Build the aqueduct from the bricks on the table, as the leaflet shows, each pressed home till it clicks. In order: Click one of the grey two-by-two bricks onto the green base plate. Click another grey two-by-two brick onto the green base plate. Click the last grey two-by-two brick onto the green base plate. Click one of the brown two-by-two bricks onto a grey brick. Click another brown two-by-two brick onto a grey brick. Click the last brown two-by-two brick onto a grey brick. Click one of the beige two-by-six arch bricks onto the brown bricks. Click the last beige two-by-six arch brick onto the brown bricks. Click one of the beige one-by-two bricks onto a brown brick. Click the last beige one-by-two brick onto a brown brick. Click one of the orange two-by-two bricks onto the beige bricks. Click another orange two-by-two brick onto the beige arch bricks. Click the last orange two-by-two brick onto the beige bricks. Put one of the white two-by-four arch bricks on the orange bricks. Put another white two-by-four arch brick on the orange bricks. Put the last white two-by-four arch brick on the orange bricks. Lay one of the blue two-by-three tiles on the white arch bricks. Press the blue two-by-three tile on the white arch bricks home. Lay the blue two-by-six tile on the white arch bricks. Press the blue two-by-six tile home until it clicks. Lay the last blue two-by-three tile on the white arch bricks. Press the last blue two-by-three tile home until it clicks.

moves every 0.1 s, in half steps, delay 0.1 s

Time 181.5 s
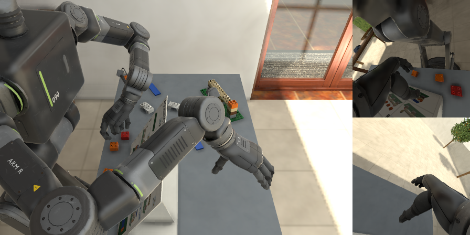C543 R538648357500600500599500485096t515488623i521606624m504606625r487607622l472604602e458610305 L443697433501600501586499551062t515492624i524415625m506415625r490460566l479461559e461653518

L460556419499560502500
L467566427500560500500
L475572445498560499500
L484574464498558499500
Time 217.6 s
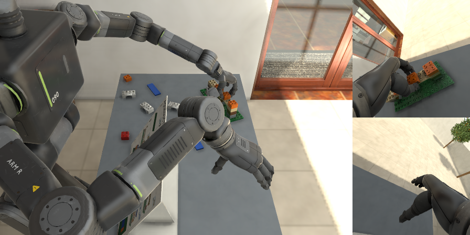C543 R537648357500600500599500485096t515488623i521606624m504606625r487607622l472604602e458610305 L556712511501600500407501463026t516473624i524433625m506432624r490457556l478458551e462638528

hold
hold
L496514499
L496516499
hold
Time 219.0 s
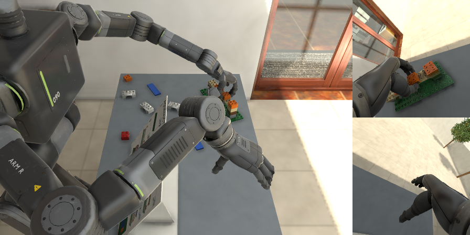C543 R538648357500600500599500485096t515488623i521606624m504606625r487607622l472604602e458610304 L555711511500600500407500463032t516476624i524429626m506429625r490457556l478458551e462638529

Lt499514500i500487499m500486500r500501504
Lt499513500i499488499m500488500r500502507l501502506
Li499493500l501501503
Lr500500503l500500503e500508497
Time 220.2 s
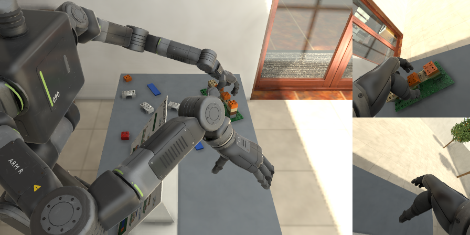C543 R538648357500600500599500485096t515488623i521606624m504606625r487607622l472604602e458610304 L556711511500600500407500463062t515492624i524415625m506415625r490459566l479461559e457652523

Le490534476
hold
hold
L497492500
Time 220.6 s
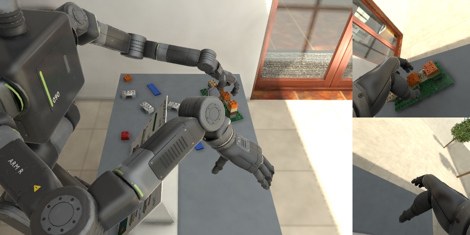C543 R538648357500600500599500485096t515488623i521606624m504606625r487607622l472604602e458610305 L556711511500600500407500463062t515492624i524415625m506415625r490459566l478461560e455656520

L496470499
L492450501500496500500
L461456516500482500500
L424476534500468500500
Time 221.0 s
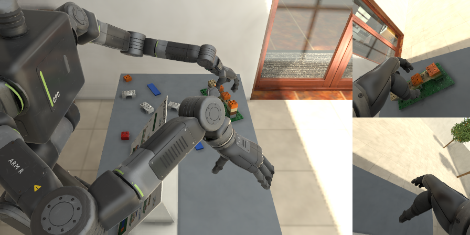C543 R538648357500600500599500485096t515488623i521606624m504606625r487607622l472604602e458610305 L554705511500600500408500461062t515492624i524415625m506415625r490459566l478461560e455654522

L405492543500462500500
L402500543500460500500
L401504545502460501500
L401506545502460501500
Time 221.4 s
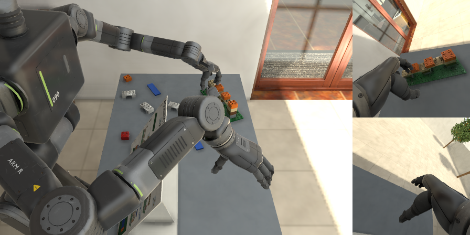C543 R537648358500600500599500485096t515488623i521606624m504606625r487607622l472604602e458610304 L535704520501600500422501437062t515492624i523415625m506415625r490459566l478461560e442653531

L402508543500460500500
L402510543499460502500
L401508545499460502500
L401508545500458503500
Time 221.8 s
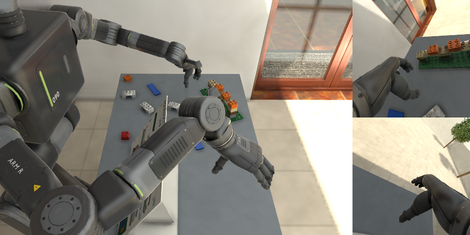C543 R538648357500600500599500485096t515488623i521606624m504606625r487607622l472604602e458610305 L515706529501600500443500418062t515492624i523415625m506415625r490459566l478461560e428650538

L402508543502460501500e442478520
L402510543500460500500e439478516
L402510543500460500500
L401510545500458503500
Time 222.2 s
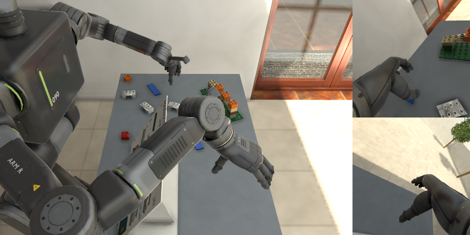C543 R537648358500600500599500485096t515488623i521606624m504606625r487607622l472604602e458610305 L495708539501600500470500405062t515492624i523415625m506415625r490459566l478461560e415645542

L401510545500458503500
L404510544502460501500e430502491
L402512543502460501500e429502486
L402512543500460500500e430502481
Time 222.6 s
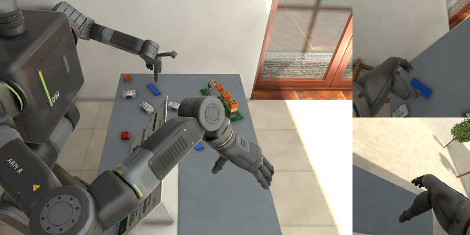C543 R537648357500600500599500485096t515488623i521606624m504606625r487607622l472604602e458610305 L474710548500600500498500400062t515492624i523415625m506415625r490459566l478461560e400645541

L404512544500460500500e432502478
L405512543502460501500e437506474
L405512543502460501500e441504472
L408514542502462501500e445502473
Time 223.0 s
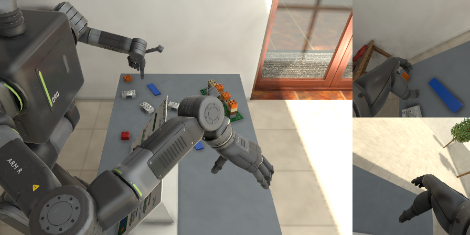C543 R537648358500600500599500485096t515488623i521606624m504606625r487607622l472604602e458610305 L454713557500600500528500404062t515492624i523415625m506415625r490459566l478461560e385646536

L415516540502462501500e457506474
L425518532500462500500e469510475
L450524521500468500500
L476526510502478501500
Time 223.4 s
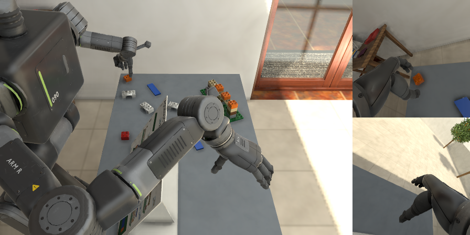C543 R537648358500600500599500485096t515488623i521606624m504606625r487607622l472604602e458610305 L436717565501600500553500415062t515492624i523415625m506415625r490459566l478461560e376647530

L493516503502490501500
L498504499
L501498498500500500500
hold
L501498498
L507502500
